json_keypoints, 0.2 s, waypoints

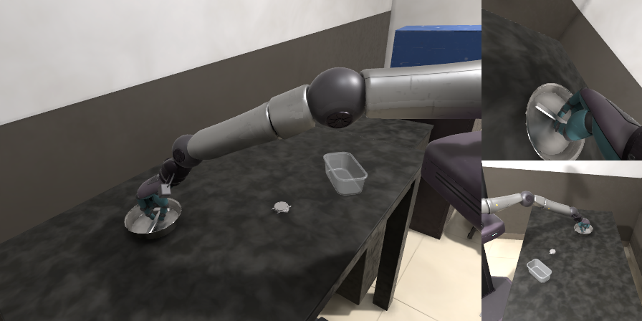R 298 762 30, 10 5 -99, 20 98 7, 2, tips 15 36 124, 15 60 126, 7 45 63, -10 43 56, -22 42 50. Camera -364 513 537, 88 1 -48, -4 -99 -9
{"arm": {"points": [285.3, 755.6, 149.2, 295.4, 751.3, 29.2, 299.8, 772.6, 30.8], "thumb": [15.1, 35.6, 124.3], "index": [15.5, 60.2, 125.9], "middle": [6.9, 44.7, 62.7], "ring": [-9.7, 42.6, 55.6], "little": [-22.1, 42.1, 50.4]}}

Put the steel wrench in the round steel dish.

{"arm": {"points": [285.4, 755.7, 148.8, 294.8, 747.9, 28.5, 300.7, 776.3, 30.7], "thumb": [15.1, 28.1, 124.2], "index": [14.5, 66.2, 125.3], "middle": [6.9, 44.1, 62.8], "ring": [-9.8, 42.2, 56.6], "little": [-21.7, 42.1, 50.3]}}
